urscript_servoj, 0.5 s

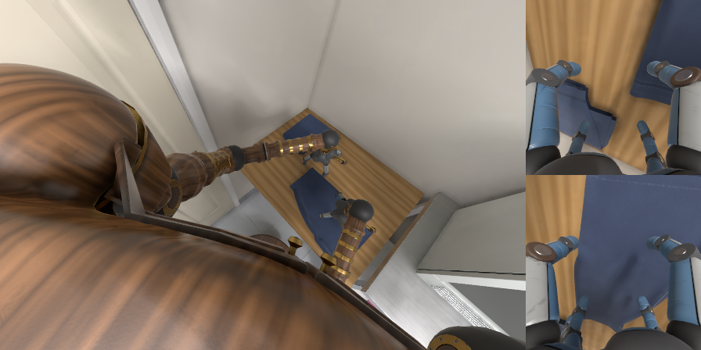R joints 10 -18 -13 123 -8 -91 -121, 463 -222 82, 24 -6 -97, -49 85 -18, 159, tips 0 -91 180, 89 0 181, 0 88 180, -90 0 181. L joints 21 38 -75 84 25 -81 88, 715 -25 102, 29 -6 -95, -79 -57 -21, 159, tips 0 90 180, 88 0 181, 0 -88 181, -88 0 181. Torso joints 567. Base. Camera 91 28 971, 39 20 -90, 46 -89 0
servoj([0.1815, -0.3177, -0.2251, 2.1496, -0.1351, -1.5897, -2.1075]) # right
rq_move(47) # right
set_thumb([0.000, -0.091, 0.180]) # right
set_index([0.089, 0.000, 0.181]) # right
set_middle([0.000, 0.088, 0.180]) # right
set_ring([-0.090, 0.000, 0.181]) # right
servoj([0.3716, 0.6596, -1.3051, 1.4574, 0.4313, -1.4122, 1.5274]) # left
rq_move(48) # left
set_thumb([0.000, 0.090, 0.180]) # left
set_index([0.088, 0.000, 0.181]) # left
set_middle([0.000, -0.088, 0.181]) # left
set_ring([-0.088, 0.000, 0.181]) # left
set_torso([0.567])
set_base([0.000, 0.000, 0.0000])

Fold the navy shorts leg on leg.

servoj([0.1944, -0.2279, -0.2202, 2.0869, -0.1199, -1.6196, -2.0840]) # right
rq_move(69) # right
set_thumb([0.000, -0.081, 0.179]) # right
set_index([0.078, 0.000, 0.179]) # right
set_middle([0.000, 0.075, 0.179]) # right
set_ring([-0.079, 0.000, 0.179]) # right
servoj([0.5668, 0.5794, -1.4010, 1.6178, 0.3862, -1.4480, 1.4321]) # left
rq_move(67) # left
set_thumb([0.000, 0.081, 0.179]) # left
set_index([0.077, 0.000, 0.179]) # left
set_middle([0.000, -0.077, 0.179]) # left
set_ring([-0.078, 0.000, 0.179]) # left
set_base([0.000, 0.000, 0.0004])
